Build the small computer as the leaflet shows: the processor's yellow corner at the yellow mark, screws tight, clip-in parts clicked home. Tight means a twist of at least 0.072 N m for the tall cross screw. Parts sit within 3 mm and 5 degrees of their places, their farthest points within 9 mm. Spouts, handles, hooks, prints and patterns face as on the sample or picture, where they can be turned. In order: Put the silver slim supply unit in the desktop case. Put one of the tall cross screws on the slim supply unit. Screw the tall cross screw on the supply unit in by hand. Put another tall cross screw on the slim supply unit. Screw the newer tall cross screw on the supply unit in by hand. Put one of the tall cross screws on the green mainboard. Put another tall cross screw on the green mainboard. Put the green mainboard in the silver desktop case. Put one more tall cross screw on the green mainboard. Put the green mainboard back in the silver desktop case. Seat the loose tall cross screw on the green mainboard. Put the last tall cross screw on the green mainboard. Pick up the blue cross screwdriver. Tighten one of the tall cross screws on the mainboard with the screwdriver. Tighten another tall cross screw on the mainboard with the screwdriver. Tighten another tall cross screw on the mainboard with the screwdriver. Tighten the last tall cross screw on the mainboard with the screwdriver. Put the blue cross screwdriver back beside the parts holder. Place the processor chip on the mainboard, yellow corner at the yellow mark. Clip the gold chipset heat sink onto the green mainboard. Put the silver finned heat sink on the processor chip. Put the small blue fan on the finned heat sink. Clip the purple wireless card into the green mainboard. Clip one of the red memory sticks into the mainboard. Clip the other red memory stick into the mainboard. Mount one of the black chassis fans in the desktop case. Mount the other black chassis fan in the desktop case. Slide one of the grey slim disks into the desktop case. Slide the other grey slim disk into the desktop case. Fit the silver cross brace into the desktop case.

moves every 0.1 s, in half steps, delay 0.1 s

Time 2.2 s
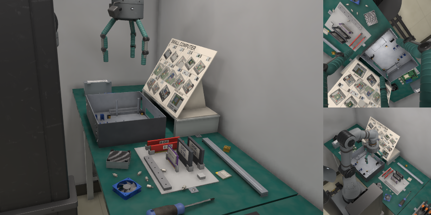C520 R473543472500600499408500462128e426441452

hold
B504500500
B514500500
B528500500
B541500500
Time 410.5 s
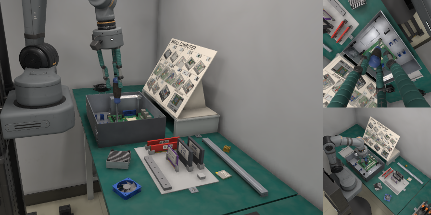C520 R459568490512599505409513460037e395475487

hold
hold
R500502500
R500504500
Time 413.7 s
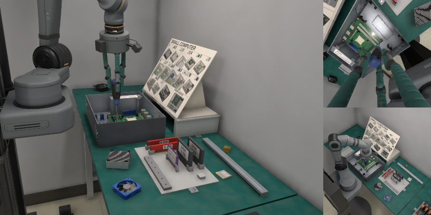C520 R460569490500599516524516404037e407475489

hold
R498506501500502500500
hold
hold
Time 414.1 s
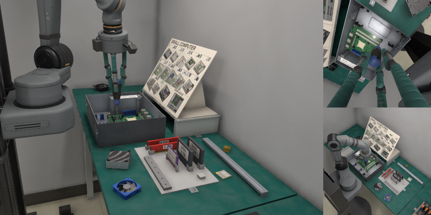C520 R460569489502599516510516402037e406475489

R501504502
R500498500
R500492500500492500500
R503492501500452500500
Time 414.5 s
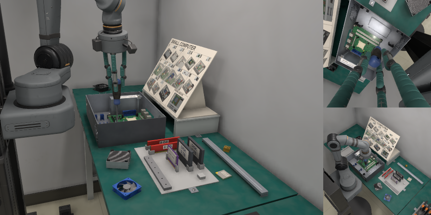C520 R460569490501599516509516402037e406475489

R505496502499410498500
R508500503501388497500
R506500504500384496500
R502500506500384496500
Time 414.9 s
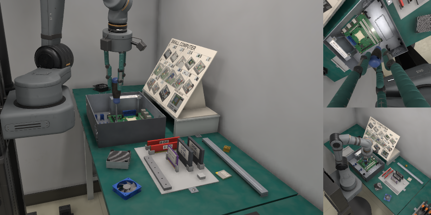C520 R461568490493599514560515421037e412475488

R500500506500384496500
R502500506501386497500
R500500506501386497500
R499500507501384497500
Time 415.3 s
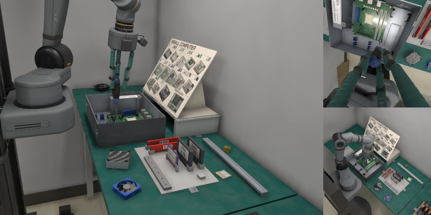C520 R462568491486599505599514494037e417476489

R497500508503384497500
R496500506503386497500
R495500504501386497500
R494500502500384496500
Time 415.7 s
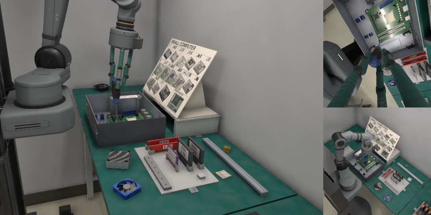C520 R461568492488599495569512571037e415476490

R494500502500384496500
R492500501501386497500
R493498499499386498500
R495498498499386498500
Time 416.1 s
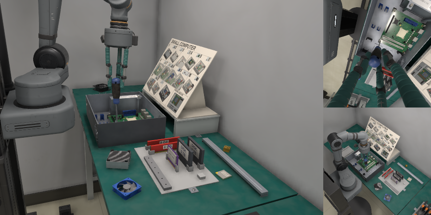C520 R460568493498599489492511599037e408475490

R495500498499384498500
R496500495501384497500
R498498494501384497500
R497498493499386496500
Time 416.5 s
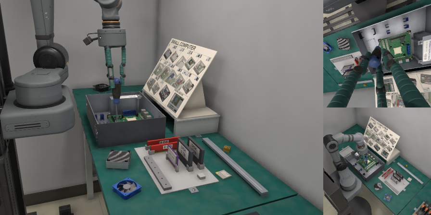C520 R459568492508599492420511559037e399475488

R499500492499392496500e482498499
R500500496499432498500e496494491
R499500496497474499500
hold
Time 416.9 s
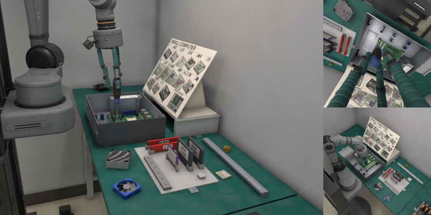C520 R459568491512599501401512493037e395475488

hold
hold
hold
R497498499
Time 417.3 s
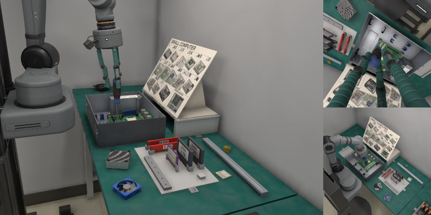C520 R459568491513599500401513491037e394475487

hold
hold
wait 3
R501500502
R503502501
